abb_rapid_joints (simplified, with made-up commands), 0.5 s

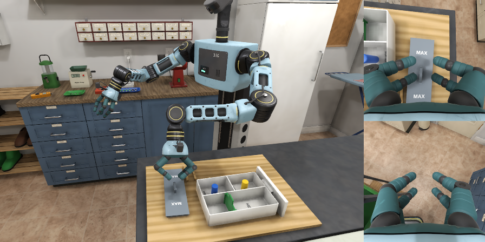R joints 46 40 -42 95 -146 75 -53, 642 -243 143, 64 -1 -77, -1 -100 0, 30, tips 19 -23 131, 19 23 131, -19 24 131, -19 -23 131. L joints 62 40 -67 80 -145 87 8, 621 329 86, 36 41 -84, 86 -50 12, 26, tips 19 21 109, 19 -21 109, -19 -21 109, -19 21 109. Torso joints 791. Base. Camera 938 747 571, -57 -69 -45, -77 64 0
T_ROB_R: MoveAbsJ [46.4,39.8,-42.1,95.1,-145.7,74.8,-53.1], v10, fine, tool0;
T_ROB_R: g_MoveTo 30.0;
T_ROB_R: Set_thumb [18.6,-23.1,131.4];
T_ROB_R: Set_index [18.6,23.1,130.8];
T_ROB_R: Set_middle [-18.6,23.7,130.9];
T_ROB_R: Set_ring [-18.6,-23.2,131.1];
T_ROB_L: MoveAbsJ [62.1,39.9,-67.1,79.6,-144.6,86.9,8.0], v10, fine, tool0;
T_ROB_L: g_MoveTo 26.2;
T_ROB_L: Set_thumb [18.6,21.4,109.1];
T_ROB_L: Set_index [18.6,-21.1,109.0];
T_ROB_L: Set_middle [-18.6,-21.5,109.3];
T_ROB_L: Set_ring [-18.6,21.1,109.0];
Set_torso [791.2];
Set_base [0.0,0.0,0.0];

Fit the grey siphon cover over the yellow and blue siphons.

T_ROB_R: MoveAbsJ [46.5,39.9,-42.0,95.2,-145.6,74.8,-53.1], v10, fine, tool0;
T_ROB_R: g_MoveTo 29.7;
T_ROB_R: Set_thumb [18.6,-23.2,131.4];
T_ROB_R: Set_index [18.6,23.2,130.8];
T_ROB_R: Set_middle [-18.6,23.6,131.0];
T_ROB_R: Set_ring [-18.6,-23.1,131.2];
T_ROB_L: MoveAbsJ [64.4,36.1,-76.3,77.1,-149.1,89.0,9.0], v80, fine, tool0;
T_ROB_L: Set_thumb [18.5,21.4,109.1];
T_ROB_L: Set_index [18.6,-21.1,109.5];
T_ROB_L: Set_middle [-18.6,-21.7,109.4];
T_ROB_L: Set_ring [-18.6,21.1,109.6];
